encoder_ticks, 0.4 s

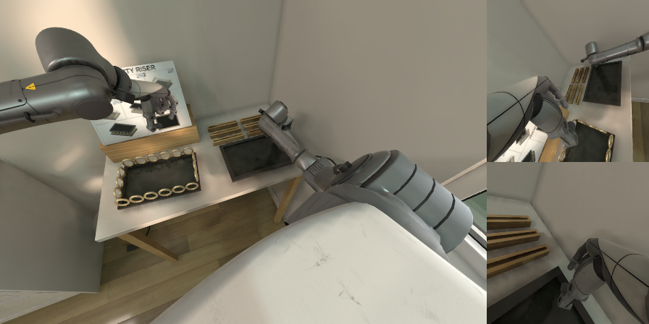R joints 15 35 1 75 -2 -83 76, 563 -654 945, 0 0 -100, 19 -98 0, 18, tips 16 27 122, 18 75 123, 7 47 80, -10 44 71. L joints 91 37 -76 112 74 -55 36, 574 -116 1281, 0 1 -100, -44 90 1, 18, tips 16 -26 122, 18 -74 123, 7 -47 80, -11 -44 71. Torso joints 930. Base. Head -38 52. Camera 116 -48 1621, 48 -37 -79, -61 -79 0
2219,2443,2059,2904,2026,1106,2912,18,16,27,122,18,75,123,7,47,80,-10,44,71,3088,2470,1184,3326,2896,1425,2463,18,16,-26,122,18,-74,123,7,-47,80,-11,-44,71,930,0,0,2048,1620,2644

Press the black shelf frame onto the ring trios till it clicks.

2218,2442,2059,2907,2024,1106,2913,18,16,26,122,18,75,123,6,47,80,-11,44,71,3020,2365,1139,3251,2873,1499,2315,18,16,-26,122,18,-74,123,7,-47,80,-11,-44,71,930,0,0,2048,1620,2644
